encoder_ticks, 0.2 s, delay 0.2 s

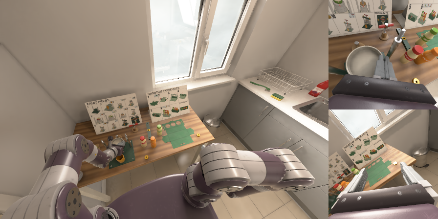R joints 110 3 81 103 -92 -73 -170, 210 -405 216, 92 -25 -29, -33 -90 -29, 94. L joints 4 16 74 81 143 44 7, 487 124 128, 68 -37 -63, -48 -88 1, 4. Torso joints 811. Base. Camera 17 -28 870, 67 -24 -71, -34 -94 0
3294,2082,2974,3217,996,1221,118,94,2093,2227,2895,2974,3672,2546,2128,4,811,0,0,2048

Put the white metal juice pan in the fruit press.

3295,2082,2974,3217,996,1221,119,94,2088,2268,2890,2938,3688,2537,2136,0,811,0,0,2048
